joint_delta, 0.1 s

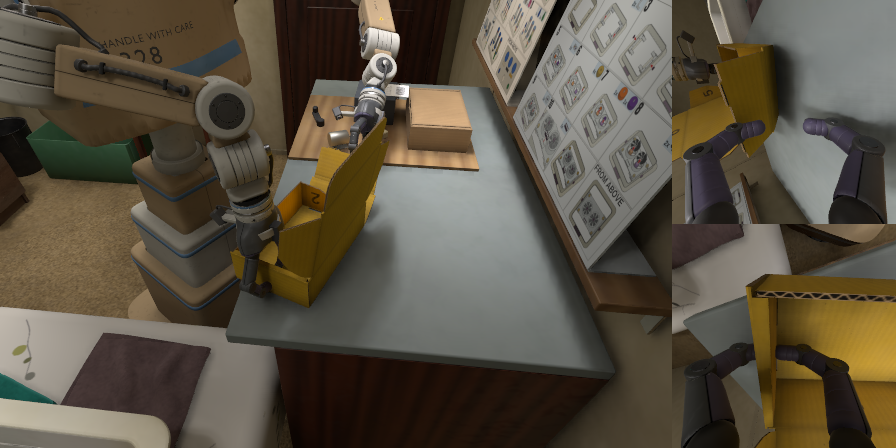R joints 99 7 -118 70 -62 9 54, 495 -144 13, 13 3 -99, -20 98 0, 4, tips 0 -24 130, 0 -3 128. L joints 84 60 -115 108 -8 12 61, 428 172 56, 31 -78 -54, -11 53 -84, 39, tips 0 28 130, 0 -28 131. Torso joints 449. Base. Camera 844 -422 535, -46 58 -67, 78 62 1

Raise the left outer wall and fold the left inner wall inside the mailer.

R498496499495500501499496t500516492i500479479 L491479509494507490511493t500495500i500505500 B500500500
